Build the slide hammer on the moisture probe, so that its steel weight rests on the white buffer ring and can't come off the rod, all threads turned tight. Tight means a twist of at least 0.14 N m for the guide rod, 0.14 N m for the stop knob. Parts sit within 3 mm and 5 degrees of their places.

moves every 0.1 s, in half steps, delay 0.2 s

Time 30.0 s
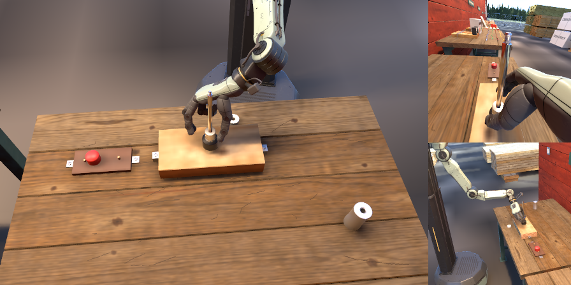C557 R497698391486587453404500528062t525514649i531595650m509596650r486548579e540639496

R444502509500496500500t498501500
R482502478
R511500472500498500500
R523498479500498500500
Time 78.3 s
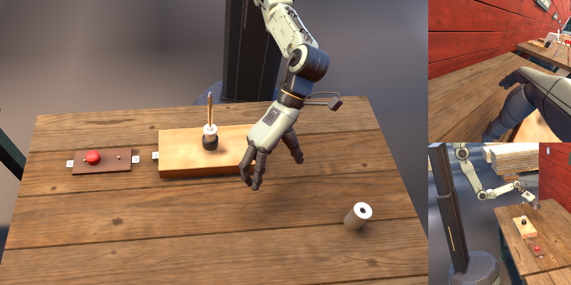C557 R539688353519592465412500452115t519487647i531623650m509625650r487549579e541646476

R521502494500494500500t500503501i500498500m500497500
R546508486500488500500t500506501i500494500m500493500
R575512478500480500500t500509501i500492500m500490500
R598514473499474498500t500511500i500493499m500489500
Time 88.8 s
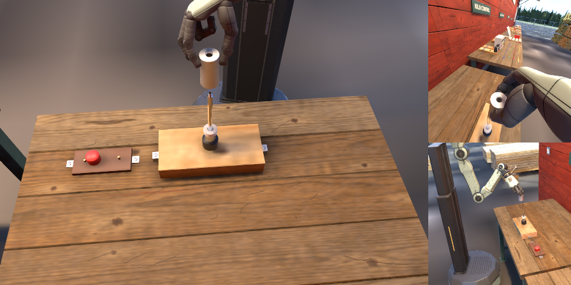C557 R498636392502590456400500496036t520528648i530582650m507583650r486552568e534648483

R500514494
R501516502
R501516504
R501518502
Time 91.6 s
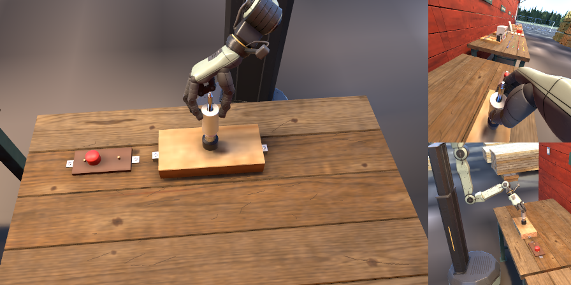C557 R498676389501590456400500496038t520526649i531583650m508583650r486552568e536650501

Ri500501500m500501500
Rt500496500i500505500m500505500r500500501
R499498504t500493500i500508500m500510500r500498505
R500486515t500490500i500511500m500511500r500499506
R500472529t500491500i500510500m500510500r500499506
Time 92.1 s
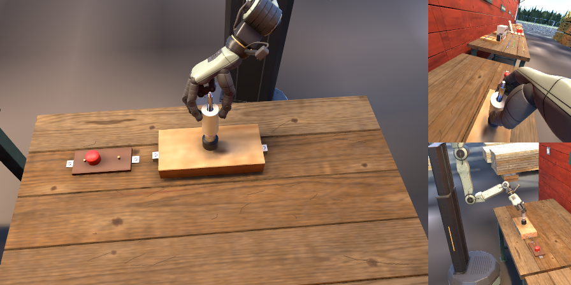C557 R498677389502590456400500496042t520524648i531585650m508586650r486552568e536650501

R499462542i500507500r500499506
R496454547r500498505
R487442543502504499500r500499504
R475432532502508499500
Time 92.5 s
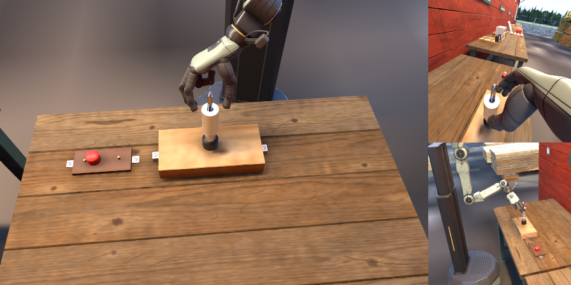C557 R498671394502590456400500496065t520514648i531597650m508598650r487550575e537650506

R453422511504516499500r500500501
R429422492506522498500t500501500
R407442479506530498500
R392466477506534500500
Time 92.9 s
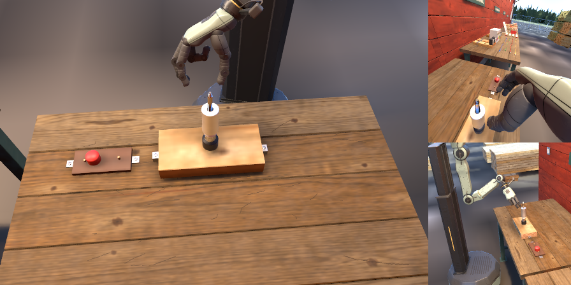C557 R492657402499590457400501503067t520513648i531598650m508599650r486549579e536650502

R386480477504536501500
R384486477502538501500
R384488476502540501500
R384488476501538502500
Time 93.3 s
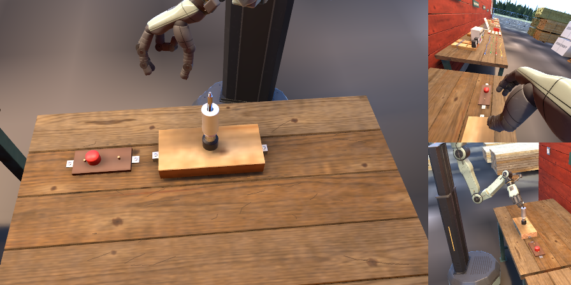C557 R470648397491592461404501526066t520514648i531598650m508599650r487549579e529647481

R388490476499536504500
R399490480499534504500
R424492485499526502500
R448494491499518502500
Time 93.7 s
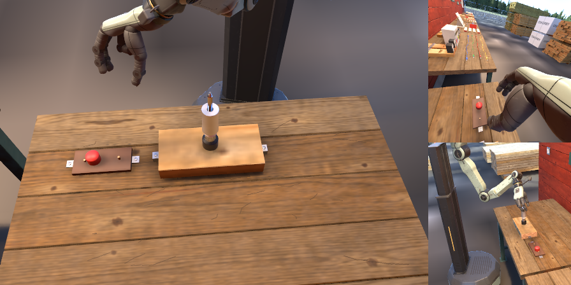C557 R448646393482592466413501549066t520514648i531598650m508599650r487549579e517640465

R474496495
hold
hold
hold
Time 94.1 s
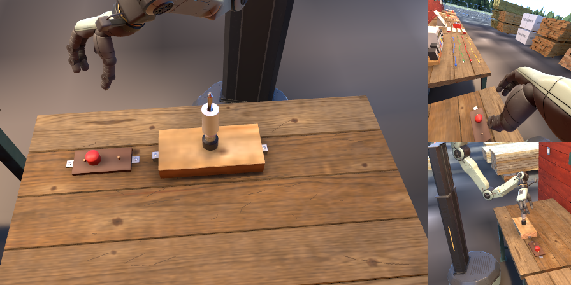C557 R433645391475592469423500563066t520514648i531598650m508599650r487549579e510635458

hold
R499506498
R500514500e499514498
R500524500e499526498
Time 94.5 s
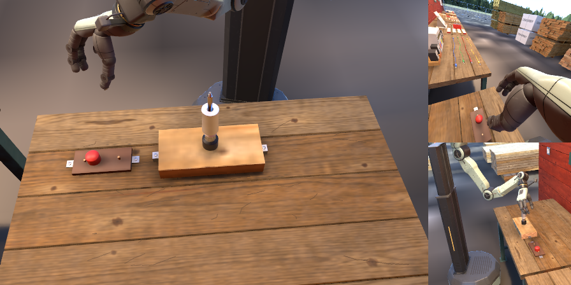C557 R432644391474591469423500563066t520514648i531598650m508599650r487549579e510635458

R500534500e499536498
R500542500e500540500
R500550500e502544501
R500550500e502544501
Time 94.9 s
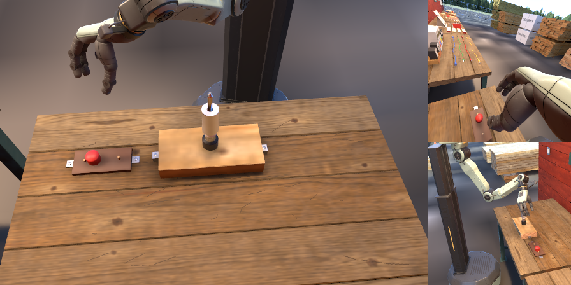C557 R432650390474591469423500563066t520514648i531598650m508599650r487549579e510640458

R500544500e500542500
R500540500e500540500
R500540500e500540500
R500542500e500540500
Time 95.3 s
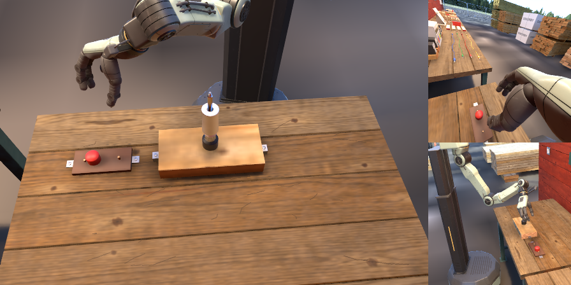C557 R432660390474591469423500564066t520514648i531598650m508599650r487549579e511649459

R500540500e499540498
R500540500e499540498
R500538500e499540498
R500540500e500540500
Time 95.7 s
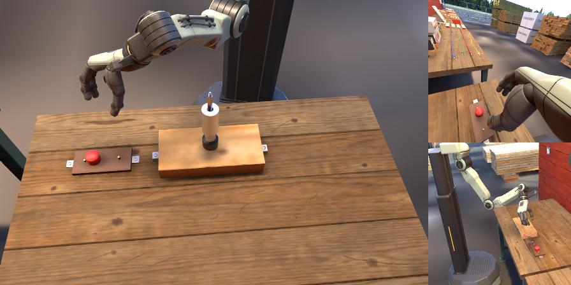C557 R432670390474591469423500563066t520514648i531598650m508599650r487549579e511658459

R502538499e499540498
R502538501e499540498
R500540500e499540498
R500540500e499540498
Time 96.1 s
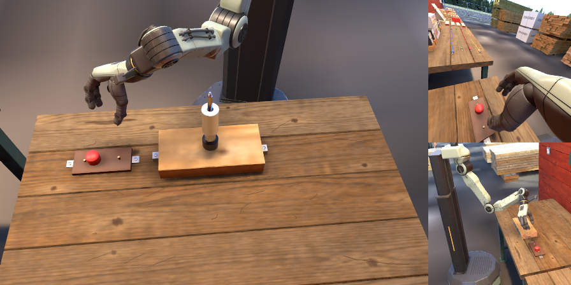C557 R432678390474591469423500563066t520514648i531598650m508599650r487549579e511667459

R500542500e500540500
R500540500e500540500
R500540500e500540500
R500538500e499540498
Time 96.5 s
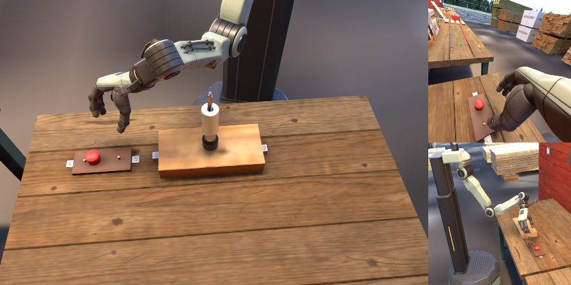C557 R432688390474591469423500563066t520514648i531598650m508599650r487549579e511676459

R500540500e499540498
R501536502e499540498
R501528502e497538495
R500518500e497526495
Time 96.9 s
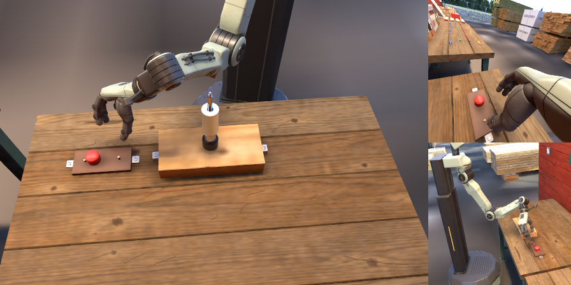C557 R432696390474591469423500563066t520514648i531598650m508599650r487549579e511685458

hold
hold
hold
hold
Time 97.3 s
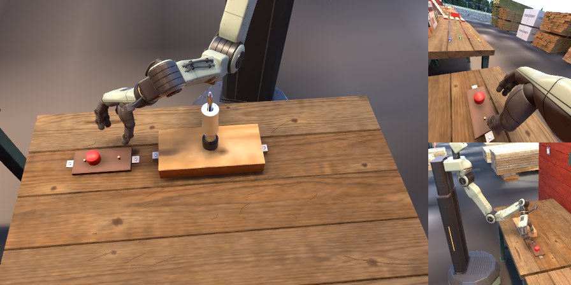C557 R432701390474591469423500563066t520514648i531598650m508599650r487549579e510691458

hold
R476506496500508500500t500504500i500497500m501497500
R454510492499516502500i500498500m501499500
R447512489499518502500t500512499i500494499m500495499r500500498
